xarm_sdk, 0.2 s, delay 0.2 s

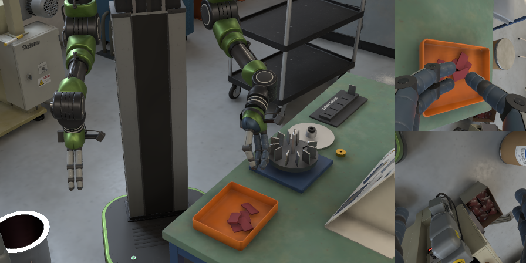R 397 -283 73, 27 -5 -96, 96 -9 27, 126, tips 0 -75 146, 12 74 147, -12 74 147. L 543 199 144, 64 -10 -76, 51 -68 53, 12, tips 0 15 145, 12 -14 147, -12 -14 147. Base. Camera 1739 -213 1084, -82 17 -55, 21 98 0
right.set_servo_cartesian([397.4, -282.6, 73.1, 164.3, 1.3, 84.5])
right.set_gripper_position(850)
right.move_thumb(0.0, -74.9, 145.6)
right.move_index(11.5, 73.7, 146.7)
right.move_middle(-11.5, 73.7, 146.7)
left.set_servo_cartesian([543.0, 198.6, 143.9, 145.2, -22.7, 51.8])
left.set_gripper_position(78)
left.move_thumb(0.0, 14.8, 144.9)
left.move_index(11.5, -13.9, 146.8)
left.move_middle(-11.5, -13.9, 146.6)
base.move(0.0, 0.0, 0.0)

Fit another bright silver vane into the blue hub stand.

right.set_servo_cartesian([397.6, -282.7, 73.1, 164.3, 1.3, 84.5])
right.move_index(11.5, 73.6, 146.8)
right.move_middle(-11.5, 73.6, 146.8)
left.set_servo_cartesian([491.0, 309.5, 148.9, 153.1, -19.8, 48.4])
left.move_thumb(0.0, 14.4, 144.9)
left.move_index(11.5, -14.2, 146.8)
left.move_middle(-11.5, -14.3, 146.6)
base.move(0.1, -0.1, 0.0)
